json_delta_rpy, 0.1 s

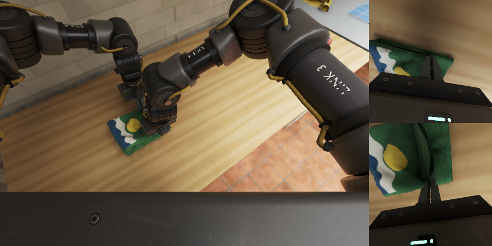R 418 102 35, 15 19 -97, 57 -82 -7, 4. L 533 180 35, -12 0 -99, 57 -82 -7, 5. Base. Head 0 60. Camera 116 0 621, 50 0 -87, 0 -100 0

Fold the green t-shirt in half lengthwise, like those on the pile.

{"right": {"position": {"x": -0.5, "y": 1.3, "z": 0.0}}, "left": {"position": {"x": -0.5, "y": 1.3, "z": 0.1}}}
